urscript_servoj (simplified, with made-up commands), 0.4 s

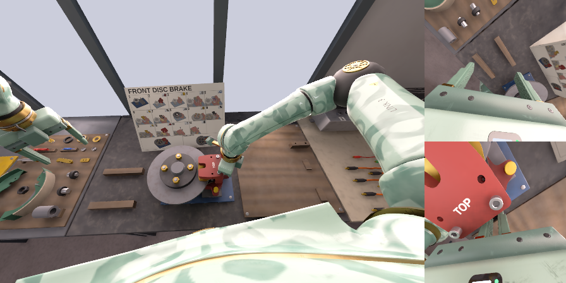R joints 91 30 -121 118 91 -74 59, 339 -123 75, 0 0 -100, 83 -56 0, 12. L joints 89 69 -83 107 125 -112 107, 430 368 246, 0 0 -100, 53 -85 0, 89. Torso joints 402. Base. Head -12 54. Camera 117 -15 602, 57 -12 -81, -21 -98 0
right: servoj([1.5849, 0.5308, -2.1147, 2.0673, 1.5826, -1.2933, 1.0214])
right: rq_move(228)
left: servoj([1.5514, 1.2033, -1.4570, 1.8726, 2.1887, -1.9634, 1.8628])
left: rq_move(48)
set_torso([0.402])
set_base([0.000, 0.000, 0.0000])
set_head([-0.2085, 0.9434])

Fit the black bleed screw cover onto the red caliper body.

right: servoj([1.5838, 0.5324, -2.1153, 2.0672, 1.5828, -1.2923, 1.0198])
right: rq_move(203)
set_base([0.000, 0.000, -0.0001])
